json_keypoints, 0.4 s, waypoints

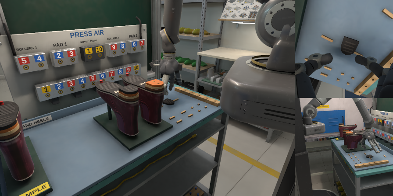R 482 -293 88, 0 0 -100, 11 -99 0, 52, tips 0 -39 161, 30 125 157, 0 37 164, -30 125 157. Base. Camera 108 547 479, 47 -78 -42, -86 -51 -2
{"arm": {"points": [482.1, -293.7, 207.9, 478.1, -257.3, 88.0, 485.9, -329.2, 87.7], "thumb": [0.0, -38.8, 160.7], "index": [30.3, 124.6, 157.0], "middle": [0.0, 36.9, 163.5], "ring": [-30.3, 124.7, 157.0]}, "base": [0.0, 0.0, 0.000]}

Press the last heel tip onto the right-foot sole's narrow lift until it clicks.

{"arm": {"points": [484.1, -311.2, 162.9, 486.0, -275.3, 42.8, 482.7, -347.9, 43.1], "thumb": [0.0, -38.9, 160.7], "index": [30.3, 124.8, 157.4], "middle": [0.0, 36.7, 163.4], "ring": [-30.3, 124.3, 157.7]}}
